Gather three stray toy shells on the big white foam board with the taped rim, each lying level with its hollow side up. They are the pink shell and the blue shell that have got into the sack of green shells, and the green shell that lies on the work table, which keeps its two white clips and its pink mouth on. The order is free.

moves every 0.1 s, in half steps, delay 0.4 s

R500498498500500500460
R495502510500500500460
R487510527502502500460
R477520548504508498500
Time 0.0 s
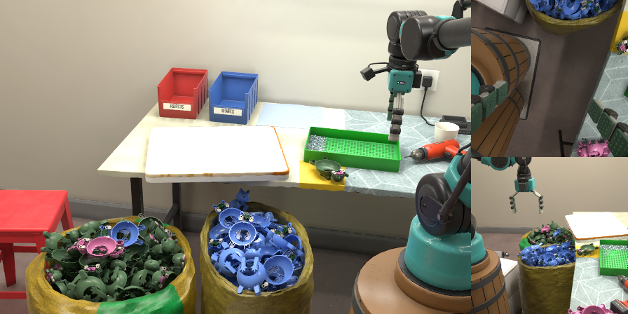C526 R605645584500600500520500598116

R468532565506514497460
R462542577509520495460
R460546581511522495460
R458546580513522495460
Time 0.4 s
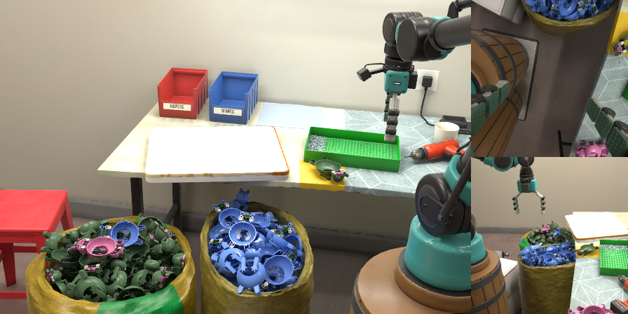C526 R603647588500600501522499598108

R458546580513524493473
R460548581513524493500
R460550581513522495500
R460550579513522495500
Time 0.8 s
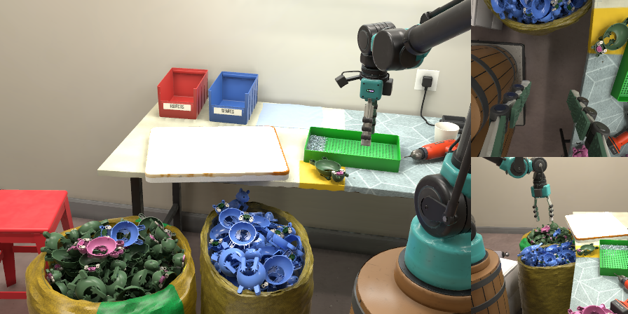C526 R594657606505600507536492593052

R460550579513522495500
R462554577511522495500
R465556575511524495500
R469558571513522495500
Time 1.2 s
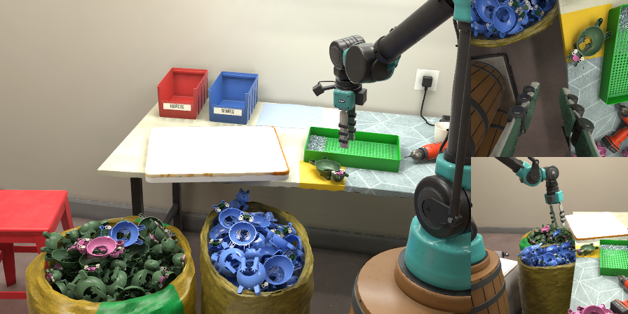C526 R585669624512598514552481584032

R474562564511520495500
R483556547506514497500
R493546529504508498500
R499526514
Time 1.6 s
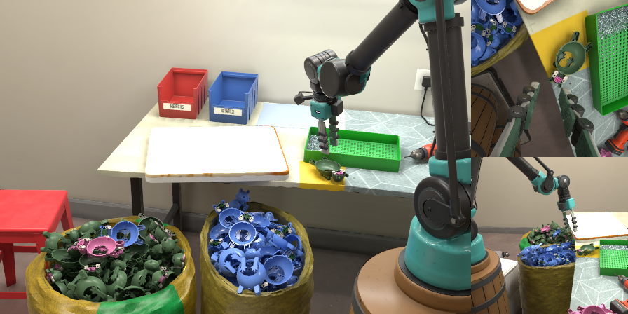C526 R576683642520596519565472571032

R500508502
hold
hold
hold
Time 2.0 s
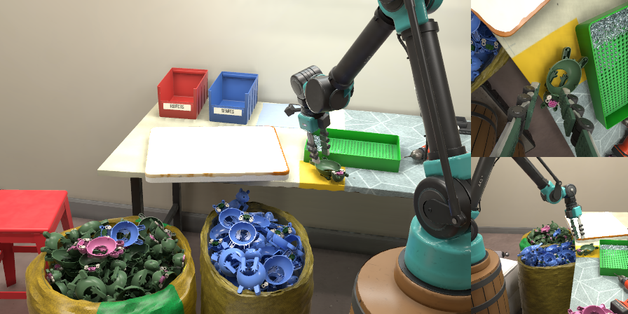C526 R573695651524595521570468563032

hold
R502496498
R502494498
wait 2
R502498498
R502512502
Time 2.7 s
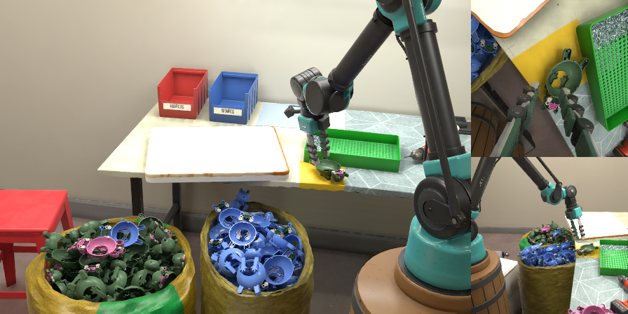C526 R573695651524595522570468564032

R501528506500498500500
R505540511500496500500
R509544511
R509536509
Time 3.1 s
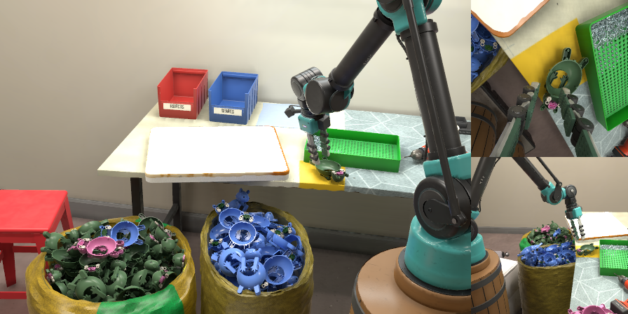C526 R574696652524595522570468564032

R506522505
R504510500
hold
hold
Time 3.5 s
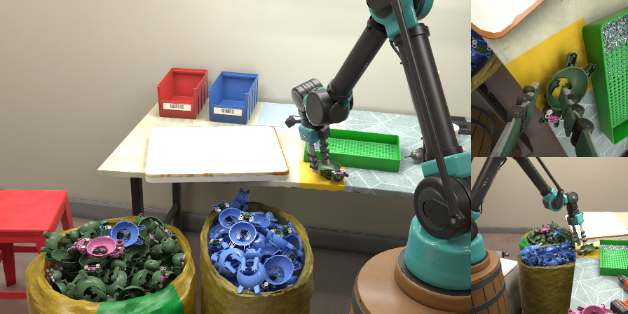C526 R575705654524595522569468565032

R500496498500500500468
hold
hold
hold
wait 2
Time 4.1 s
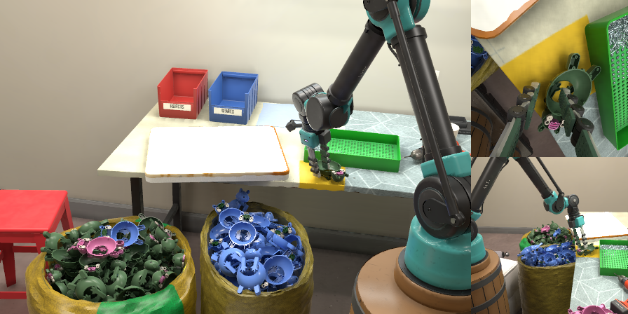C526 R575708654524595522569468565032

hold
hold
hold
hold
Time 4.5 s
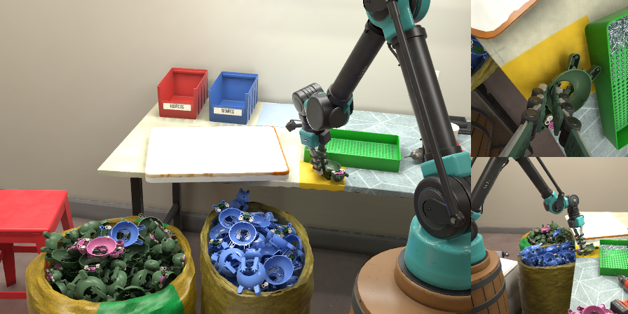C526 R575708654524595522569468565006

R500482498
R500464498
R500446498
R500436498
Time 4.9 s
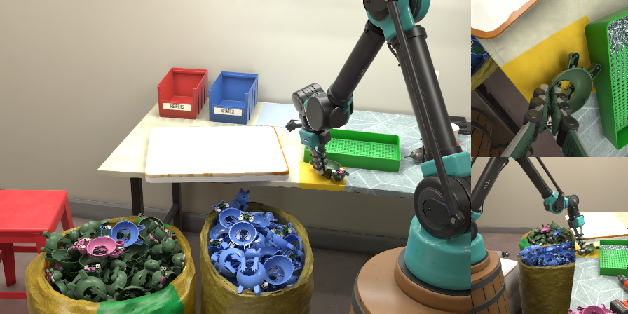C526 R575708654524595522569468565004

R502440498
R502454498
R500474498
R500490498
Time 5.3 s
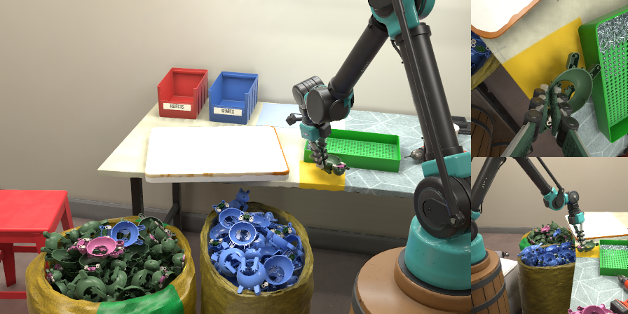C526 R575699654524595522569468565004

hold
hold
R488486503502498500500
R471476507
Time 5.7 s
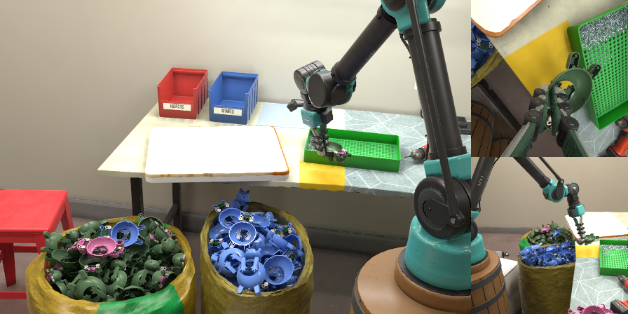C526 R575691654524595522569468565004

R447478511500496500500
R424484517500492500500
R412490520500490502500
R408494519500490502500
R406498521502490502500
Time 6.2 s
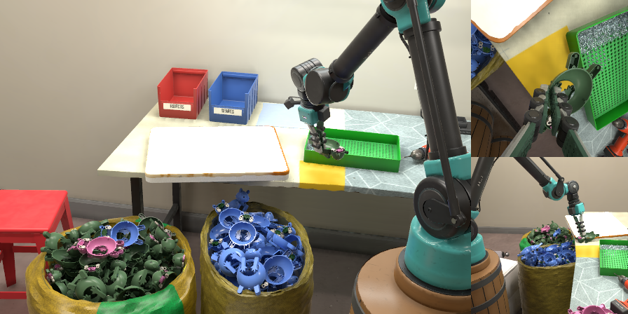C526 R572689655524595523568467565004

R404502521502490502500
R406504521500490504500
R408508521500490504500
R412516520502490502500
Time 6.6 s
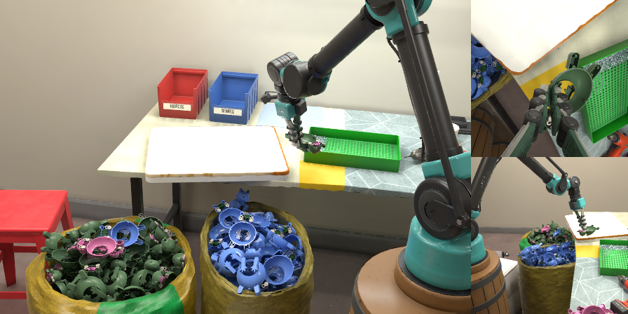C526 R551687660522595524563468570004

R418522516502490502500
R443532513502492502500
R465538507
R486534503500498502500
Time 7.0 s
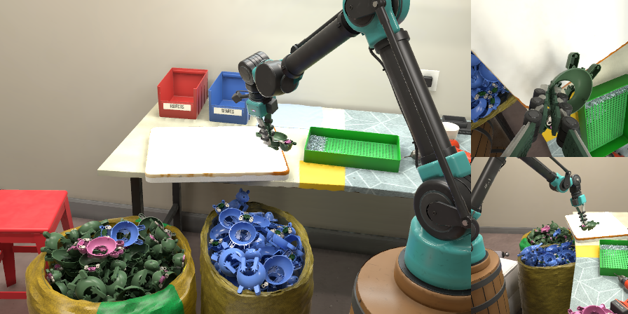C526 R532689665519595525559469574004

R496524500
R500510498
R502500498
hold
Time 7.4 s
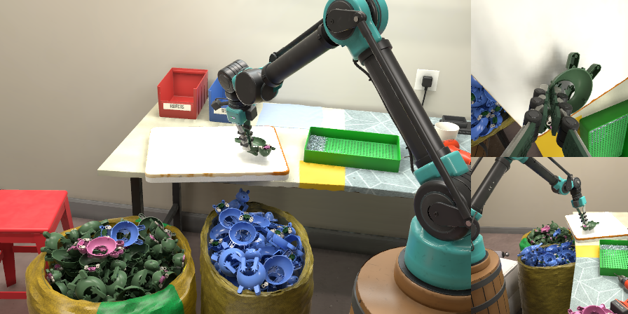C526 R518696668517595527555468577004

hold
R502498498500500500526
hold
hold
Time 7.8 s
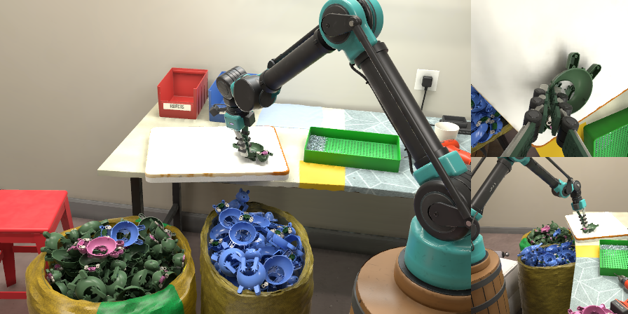C526 R517700668517595527555469578004

hold
R500496498
hold
hold
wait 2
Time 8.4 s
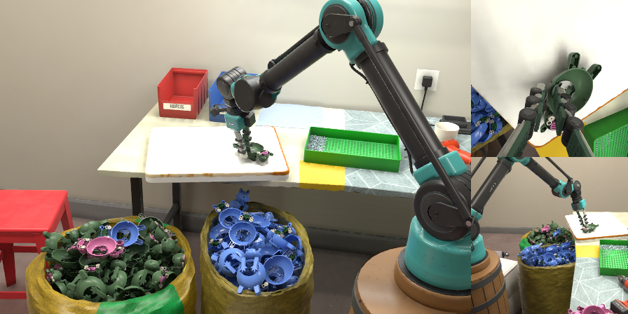C526 R518700668517595527555469578020

hold
R499478494
R491458487
R474448473500498502500
R455448464498498504500
R436466454497494506500
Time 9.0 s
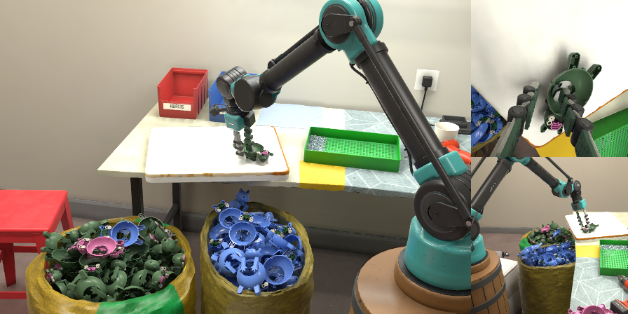C526 R517700668517595526555469578032

R419490448495490508500
R413502445493490509500
R413508445493490511500
R413512445493490511500
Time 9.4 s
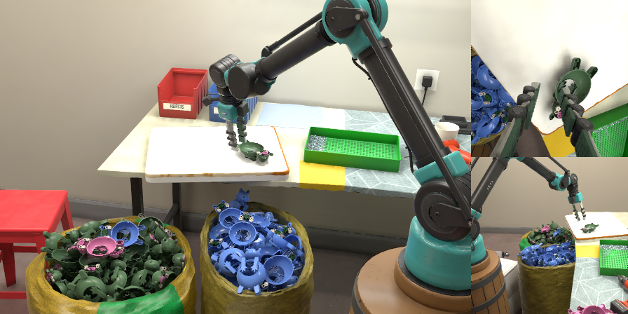C526 R510690662515596526554471579032

R415514448493490511500
R415514448495490512500
R413516447495488512500
R413518447493488511500
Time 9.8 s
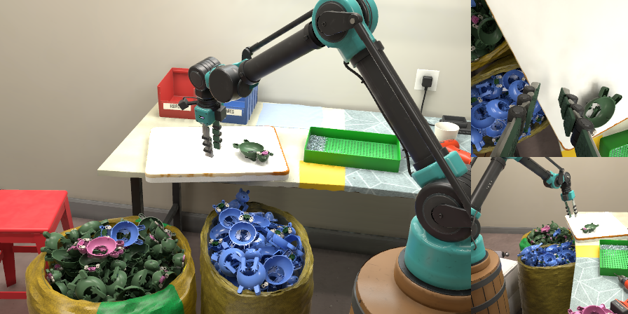C526 R490691650506597522549478584032

R415520448493490511500
R415522448493490511500
R417522448493488511500
R416526450493488511500
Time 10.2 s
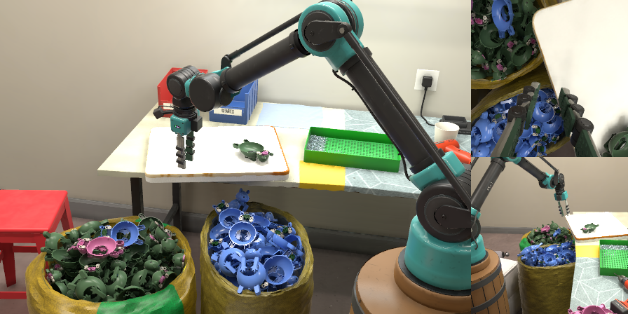C526 R471695638497598518544485589032

R418532452493490511500
R420538452493490511500
R422542452493490511500
R426550457493490511500
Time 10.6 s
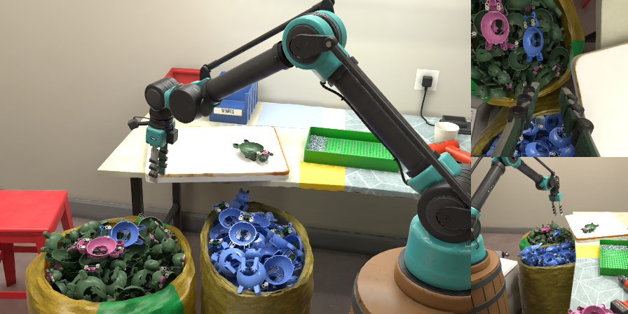C526 R451701627489599512537493593032

R431558461493488511500
R443564470495490510500
R456566478495494508500
R473556485497496506500
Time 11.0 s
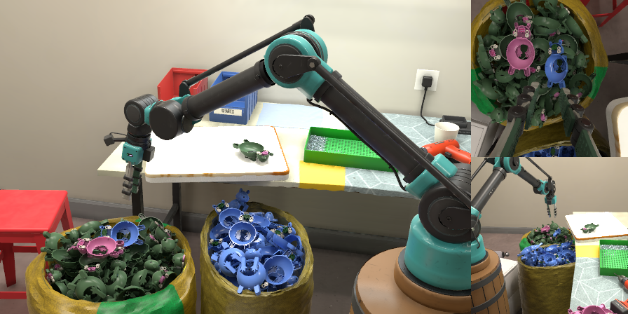C526 R433711617480598505530501595032

R487542493
R496520498
hold
hold
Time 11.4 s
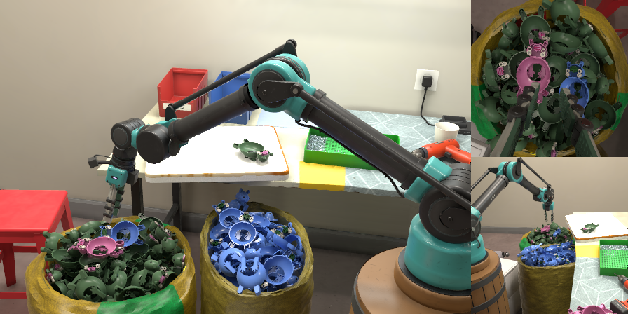C526 R421726611475597500524506597032

hold
R500496498
hold
R500506500
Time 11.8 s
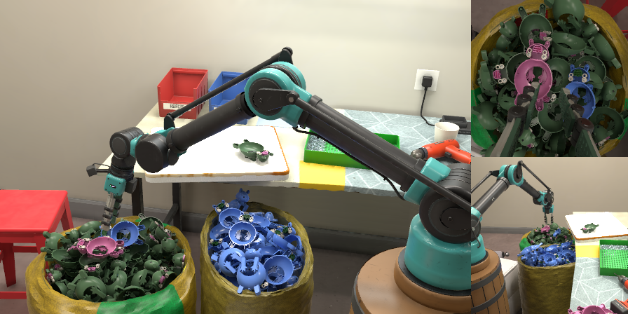C526 R420731610474596500523506597032

R498522500498500502500
R494536499496500502500
R490544501
R488542499
R492530497
R496516498
hold
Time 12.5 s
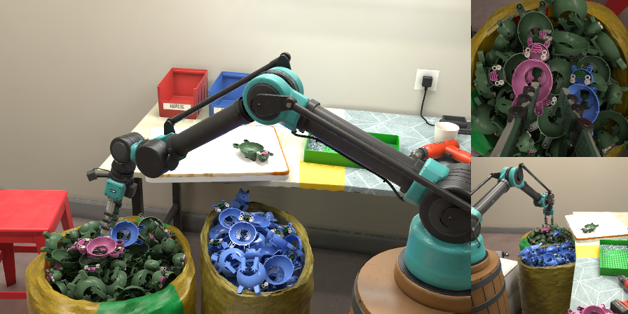C526 R419736611473596498523508597032

R500498498
R500496498500500500468
hold
hold
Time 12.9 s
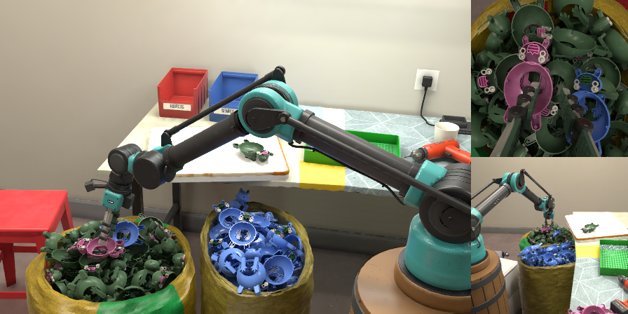C526 R417744611473596498523508597032

hold
hold
hold
R502496500
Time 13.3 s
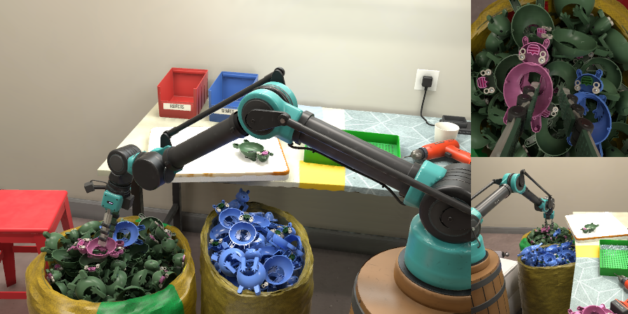C526 R417744610473596498523508597032

hold
R502496500500500500500
hold
hold
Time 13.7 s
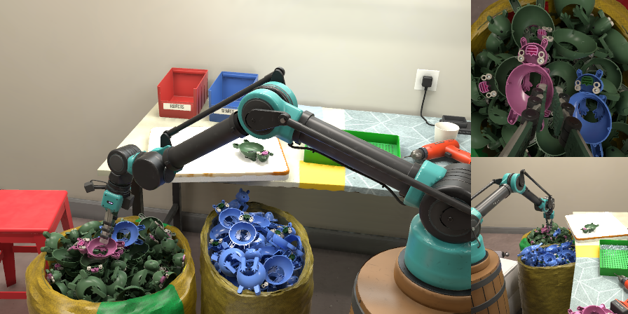C526 R417744610473596498523509597009

hold
hold
R500482498
R500464496
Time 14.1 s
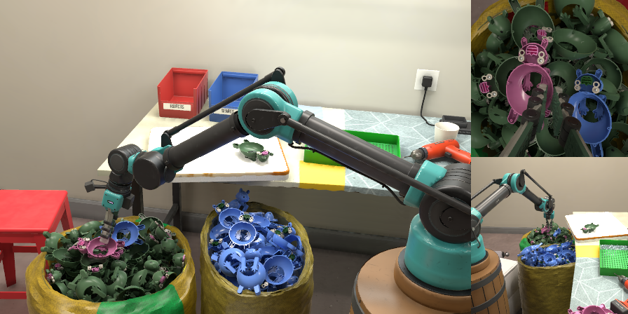C526 R417744611473596497523509597009

R500446496
R500436496
R500440496
R500452496
R500472498
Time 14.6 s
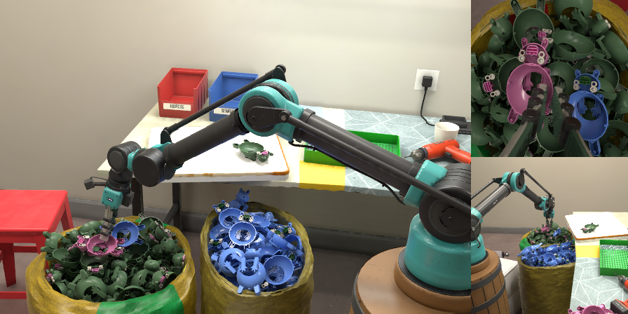C526 R417740610473596498523509597008

hold
hold
hold
R502476498
